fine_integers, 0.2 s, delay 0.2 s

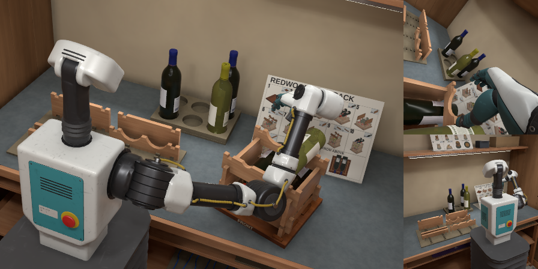R 561 -401 308, 28 13 -95, 59 76 28, 88, tips 15 -4 124, 21 98 126, 4 98 125, -12 99 121, -27 98 106. Base. Camera -832 -539 1262, 76 22 -61, 34 -93 10
56077,-40143,30764,9706,27314,3255,8751,1535,-447,12407,2127,9829,12551,423,9779,12544,-1242,9867,12132,-2741,9762,10582,0,0,0

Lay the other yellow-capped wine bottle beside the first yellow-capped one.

58117,-35296,31051,13635,26428,5916,8751,1517,-447,12403,2126,9810,12555,428,9784,12539,-1243,9847,12134,-2775,9914,10553,-9,-5,-4
